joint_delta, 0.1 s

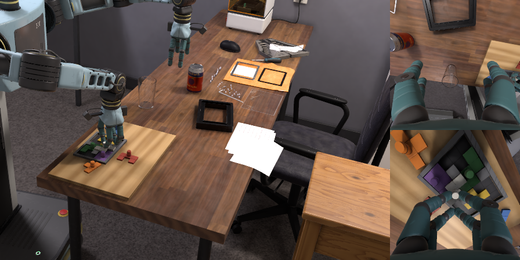R joints 104 30 -119 109 96 -66 -56, 415 -89 796, -1 0 -100, -65 76 1, 8, tips 19 -11 131, 19 13 130, -19 5 130, -19 -7 130. L joints 105 39 -92 71 99 -101 123, 561 247 990, 0 0 -100, 0 -100 0, 112, tips 19 66 131, 19 -66 131, -19 -66 131, -19 66 131. Torso joints 605. Base. Camera 839 -1372 1659, -10 85 -51, 98 17 9

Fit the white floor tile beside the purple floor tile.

R494498497497494505501492t500507497i500488495m500489494r500512494 B500500500
